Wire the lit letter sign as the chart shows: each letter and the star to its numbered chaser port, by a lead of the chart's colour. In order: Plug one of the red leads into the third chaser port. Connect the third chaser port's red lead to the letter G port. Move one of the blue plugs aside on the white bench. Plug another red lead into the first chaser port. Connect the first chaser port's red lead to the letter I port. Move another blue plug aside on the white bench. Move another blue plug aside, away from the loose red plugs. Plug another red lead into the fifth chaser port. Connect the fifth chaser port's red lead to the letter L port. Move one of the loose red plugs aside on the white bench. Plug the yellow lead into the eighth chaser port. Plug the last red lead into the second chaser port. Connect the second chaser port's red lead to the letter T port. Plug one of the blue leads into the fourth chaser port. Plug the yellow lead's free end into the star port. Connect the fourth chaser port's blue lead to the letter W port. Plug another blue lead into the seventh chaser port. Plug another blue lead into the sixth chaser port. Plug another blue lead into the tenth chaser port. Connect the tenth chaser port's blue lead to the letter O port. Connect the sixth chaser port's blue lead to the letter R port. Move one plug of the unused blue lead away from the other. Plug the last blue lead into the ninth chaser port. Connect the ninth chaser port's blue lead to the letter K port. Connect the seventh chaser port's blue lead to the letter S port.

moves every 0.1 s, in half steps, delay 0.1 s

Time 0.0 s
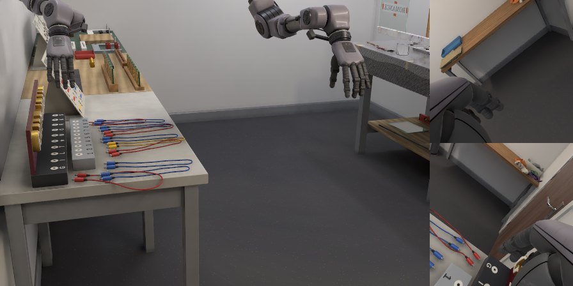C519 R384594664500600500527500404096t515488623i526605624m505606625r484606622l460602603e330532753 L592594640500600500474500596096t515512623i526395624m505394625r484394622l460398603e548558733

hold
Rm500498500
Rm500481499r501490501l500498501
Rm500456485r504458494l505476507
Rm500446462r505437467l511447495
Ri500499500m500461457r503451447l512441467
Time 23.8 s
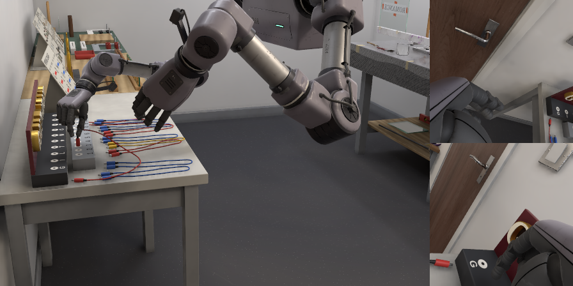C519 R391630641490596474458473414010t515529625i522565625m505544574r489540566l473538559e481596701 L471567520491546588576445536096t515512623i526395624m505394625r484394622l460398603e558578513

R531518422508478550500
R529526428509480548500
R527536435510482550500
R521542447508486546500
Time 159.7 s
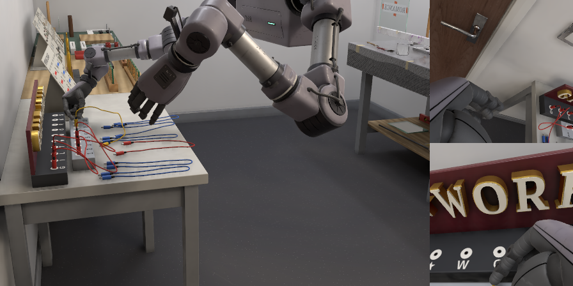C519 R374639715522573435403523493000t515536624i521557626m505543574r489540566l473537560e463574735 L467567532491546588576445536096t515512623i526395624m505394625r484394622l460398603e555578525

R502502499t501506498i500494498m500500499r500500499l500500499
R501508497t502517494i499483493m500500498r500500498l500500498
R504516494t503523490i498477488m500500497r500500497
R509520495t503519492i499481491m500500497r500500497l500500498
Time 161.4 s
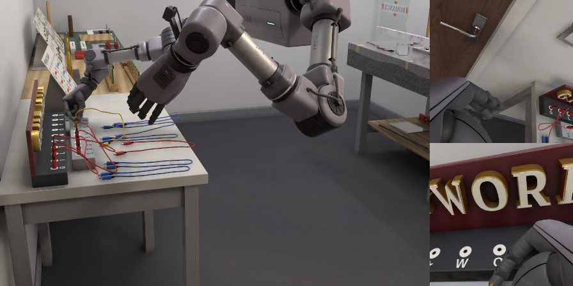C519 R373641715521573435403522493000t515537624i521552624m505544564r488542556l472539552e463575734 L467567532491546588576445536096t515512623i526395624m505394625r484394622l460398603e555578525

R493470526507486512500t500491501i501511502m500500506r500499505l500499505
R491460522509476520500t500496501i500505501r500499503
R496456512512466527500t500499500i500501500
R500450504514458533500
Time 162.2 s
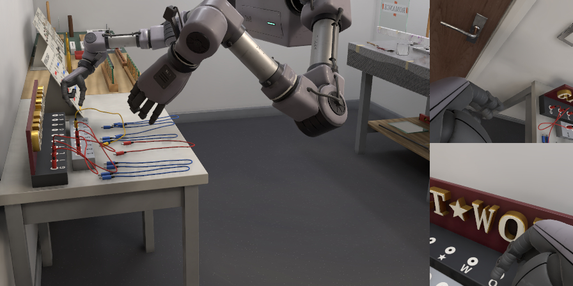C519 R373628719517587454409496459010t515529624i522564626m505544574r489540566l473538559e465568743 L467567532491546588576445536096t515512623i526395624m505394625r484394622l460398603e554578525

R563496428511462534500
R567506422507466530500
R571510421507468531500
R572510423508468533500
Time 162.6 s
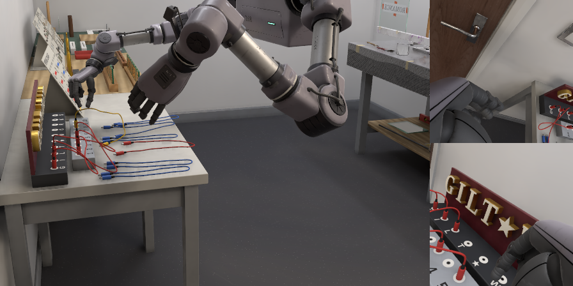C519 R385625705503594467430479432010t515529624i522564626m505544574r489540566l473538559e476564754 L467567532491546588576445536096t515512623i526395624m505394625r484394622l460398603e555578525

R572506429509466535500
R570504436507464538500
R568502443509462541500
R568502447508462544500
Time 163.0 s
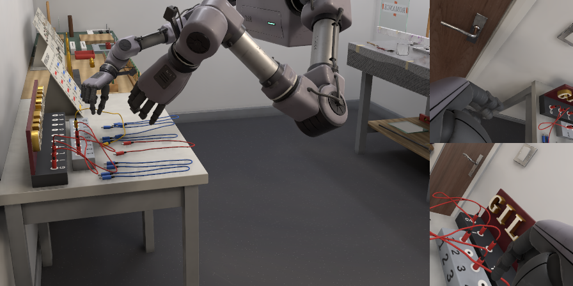C519 R399627690485595472456469416010t515529624i522564626m505544574r489540566l473538559e483560760 L467567532491546588576445536096t515512623i526395624m505394625r484394622l460398603e555578525

R566502452508462546500
R566502454507462549500
R568508458507464549500
R569514462505466547500
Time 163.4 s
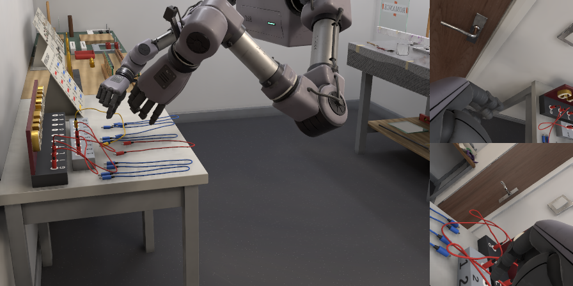C519 R412627680462588471492466406010t515529624i522564626m505544574r489540566l473538559e488557763 L467567532491546588576445536096t515512623i526395624m505394625r484394622l460398603e555578525

R567532469503470544500
R566554478502474540500
R551570488502484529500
R527578499502490516500
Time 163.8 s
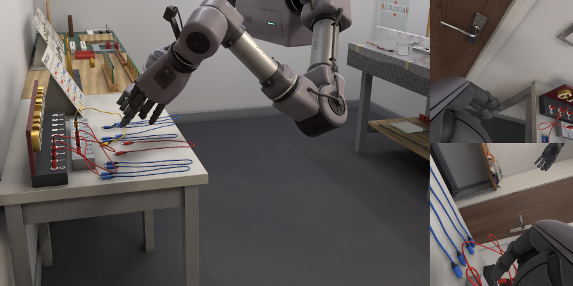C519 R425633673442573464522471407010t515529624i522564626m505544574r489540566l473538559e498564763 L467567532491546588576445536096t515512623i526395624m505394625r484394622l460398603e554578525

R497570499501494508500
R470552494
R460532491
R462518490
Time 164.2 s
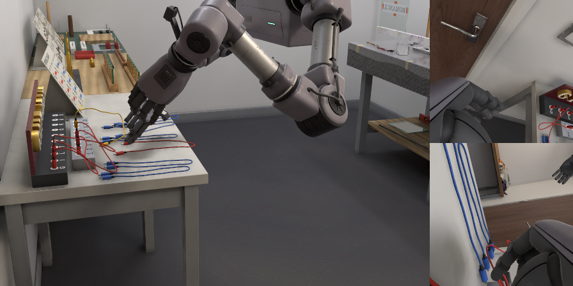C519 R426647672438568461529474408010t515529624i522564626m505544574r489540566l473538559e506579753 L467567532491546588575445536096t515512623i526395624m505394625r484394622l460398603e554578525

R475508494
R489504498
hold
hold
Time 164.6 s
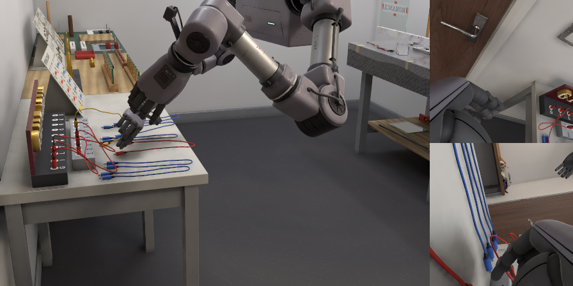C519 R421649671438568461529474408010t515529624i522564626m505544574r489540566l473538559e504585748 L467567532491546588576445536096t515512623i526395624m505394625r484394622l460398603e555578525

hold
R501510502
R501520504501500502500
R501526502
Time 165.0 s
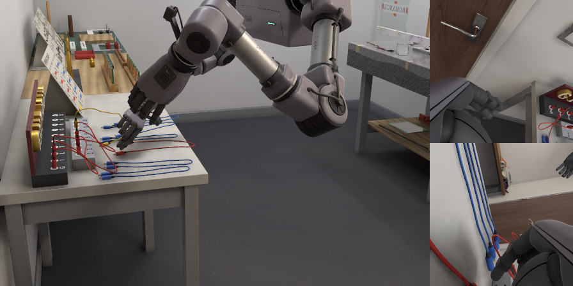C519 R421650671438568461529474408010t515529624i522564626m505544574r489540566l473538559e504585747 L467567532491546588576445536096t515512623i526395624m505394625r484394622l460398603e555578525

R500526500
R498524501
R501520502
hold
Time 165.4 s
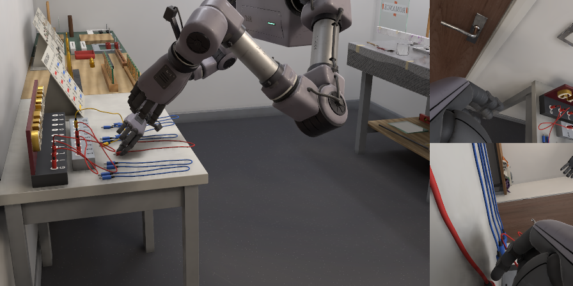C519 R421655671437568461529475408009t514530624i522564626m505544574r489540566l473538559e505588744 L467567532491546588576445536096t515512623i526395624m505394625r484394622l460398603e555578525

Rt503497501
Rt505496501
hold
Rt505498502i500497500
Rt504502501i500494500
Rt503502501i499494500
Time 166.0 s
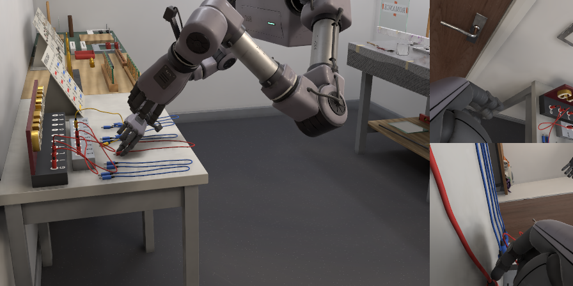C519 R421656672437568462530475408007t512532623i522563626m505544574r489540566l473538559e505588744 L467567532491546588576445536096t515512623i526395624m505394625r484394622l460398603e555578525

Rt503504501i499493500
Rt503505500i499492499
Rt503506500i499491499
Rt503504499i500494498
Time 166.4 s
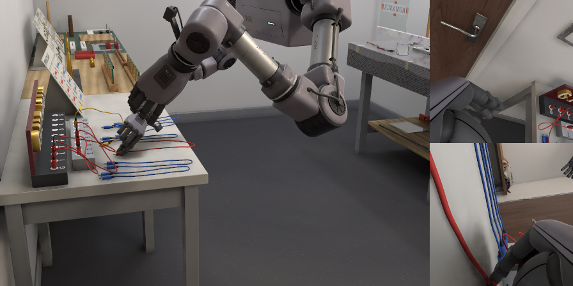C519 R421655671437568461530475408002t512534625i521559627m505544574r489540566l473538559e505588744 L467567532491546588576445536096t515512623i526395624m505394625r484394622l460398603e555578525

R500508500502500499500t503508498i499490496m500500499r500500499l500500499
Rt504511496i499486494m500500497r500500497l500500497
R498498501t504513496i499486494
R499488503i499488494m500500497r500500497l500500498
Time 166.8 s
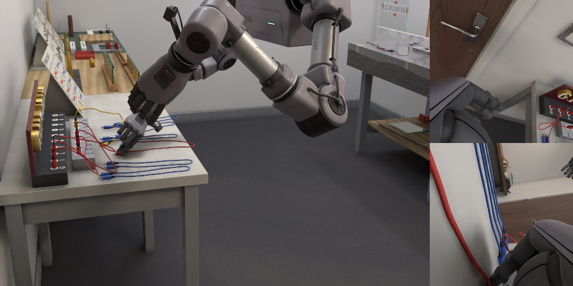C519 R421655671437568461530475408000t512535625i521555627m505544574r489540565l473538559e505588744 L467567532491546588576445536096t515512623i526395624m505394625r484394622l460398603e555578525

R499474503i499490495m500500497r500500497l500500498
R500466500t504511497i499493496m500500497r500500497l500500498
R500476500t504507498i500495498m500500497r500500497l500500498
Rt504507498m500500497r500501498l500501498
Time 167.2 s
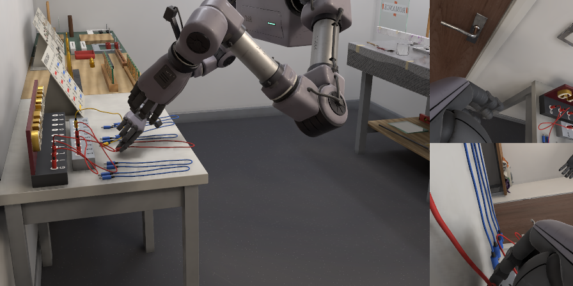C519 R421652671438568462530475408000t512534625i521555626m505544569r489540561l473538555e505585747 L467567532491546588576445536096t515512623i526395624m505394625r484394622l460398603e555578525

Rt503507498
Rt501507498r500501500
R502500499
R509490495498502494500t501506499m500500501l500500501
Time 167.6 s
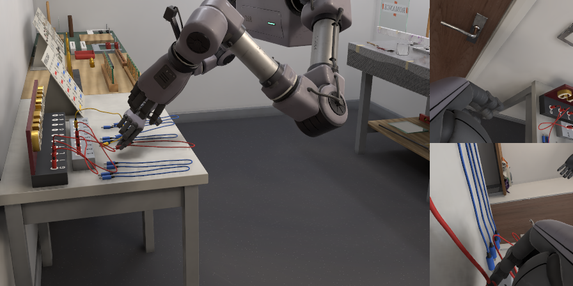C519 R421650671438568462530475408000t513535624i521557626m505544566r488541559l473539553e505585748 L467567532491546588576445536096t515512623i526395624m505394625r484394622l460398603e555578525

R519478489498504488500r500500501
R528466479497506480500
R536458470496510472500m500500501
R536450459495514463500
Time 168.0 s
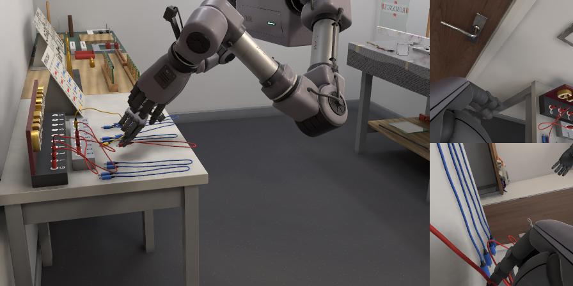C519 R424647670441571462526472408001t513534625i521556626m505544567r488541560l473539554e506583749 L467567532491546588576445536096t515512623i526395624m505394625r484394622l460398603e555578525

R531442452492518456500
R517444447493522451500
R500446442495524446500
R480456441495526444500
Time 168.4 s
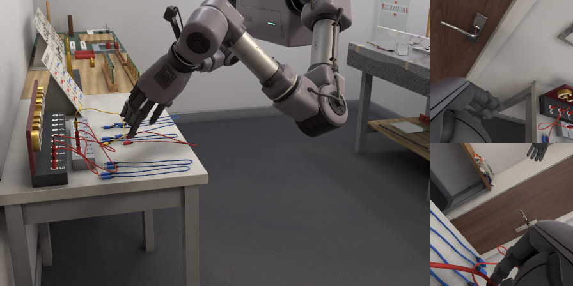C519 R432635660462585464504463407001t513534625i521556626m505544568r488541560l473539554e511586747 L467567532491546588576445536096t515512623i526395624m505394625r484394622l460398603e555578525

R465464445495526446500
R450470452497528446500
R439474461499528445500
R428482478500528449500
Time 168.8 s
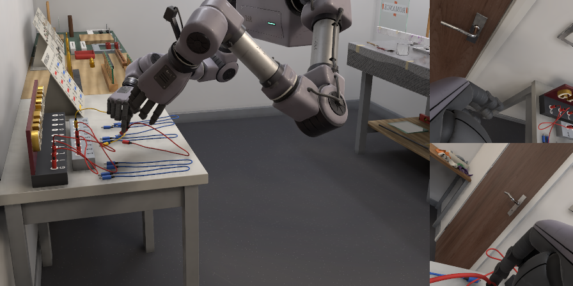C519 R426628648492594466471465411001t513534625i521556626m505544568r488541560l473539554e503597730 L467567532491546588575445536096t515512623i526395624m505394625r484394622l460398603e555578525

R417486494501528451500
R407490513500528453500
R400496530500526460500
R404508540503526463500t501507498
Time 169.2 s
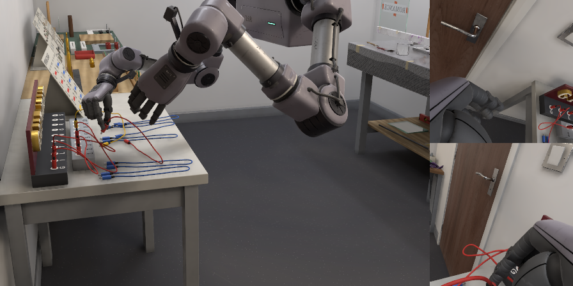C519 R413625646516592465447478418001t513534625i521556626m505544568r488541560l473539554e485598719 L467567532491546588575445536096t515512623i526395624m505394625r484394622l460398603e555578525

R412522539503526463500t501508497
R429534533503526463500t501509497i499492497m500500499r500500499
R448544526504524464500m500501498l500501499
R466550517505522468500i499491497r500501498
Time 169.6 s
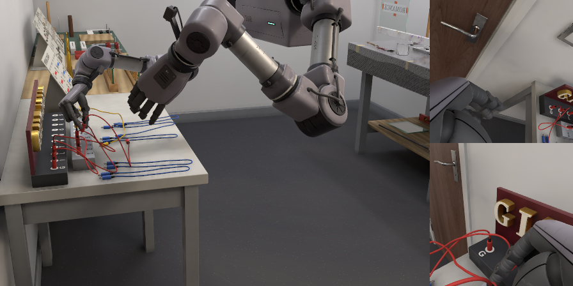C519 R394627653535585461429497429000t512535624i521556626m505544568r488541560l473539554e470592713 L467567532491546588576445536096t515512623i526395624m505394625r484394622l460398603e555578525

R480548509506520475500m500500498l500501498
R491542505505518479500t503508498
R497534503503514484500
R498520501501508491500t503507498i500492497
